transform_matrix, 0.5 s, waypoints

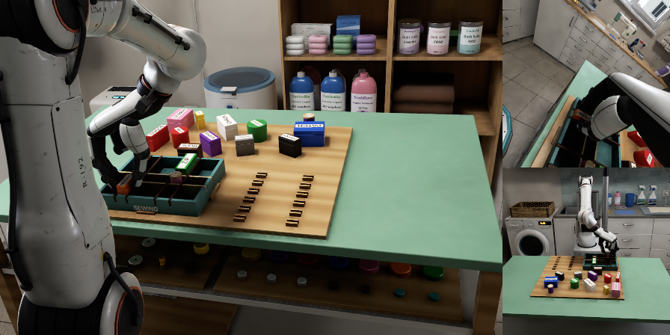R 475 166 64, -1 4 -100, 4 100 4, 18, tips 21 45 176, 33 84 178, 9 85 177, -15 61 79, -31 60 72. Base. Camera -332 -343 559, 84 26 -47, 25 -97 -8
matrix: -0.999 0.041 -0.012 0.475 0.040 0.999 0.036 0.166 0.014 0.036 -0.999 0.064; gripper: 0.018; thumb: 0.021 0.045 0.176; index: 0.033 0.084 0.178; middle: 0.009 0.085 0.177; ring: -0.015 0.061 0.079; little: -0.031 0.060 0.072
base: 0.000 0.000 0.000

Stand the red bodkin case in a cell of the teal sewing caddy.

matrix: -0.999 0.041 -0.013 0.499 0.041 0.999 0.036 0.172 0.014 0.036 -0.999 0.094; gripper: 0.037; thumb: 0.021 0.037 0.176; index: 0.033 0.095 0.178; middle: 0.009 0.095 0.178; ring: -0.014 0.058 0.089; little: -0.031 0.056 0.080
